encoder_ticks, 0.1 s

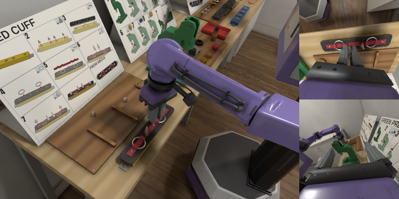R joints 126 39 35 88 61 -73 96, 563 -84 276, 2 100 -7, 98 -3 -22, 94. L joints 126 90 50 111 56 105 144, 422 440 73, 0 0 -100, 41 91 0, 14. Torso joints 687. Camera 303 857 574, 23 -67 -71, -91 -41 10
3480,2491,2451,3048,2746,1219,3139,94,3486,3071,2619,3316,2683,3240,3691,14,687

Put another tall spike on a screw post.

3479,2491,2451,3048,2746,1219,3139,94,3483,3072,2616,3315,2684,3233,3732,0,687
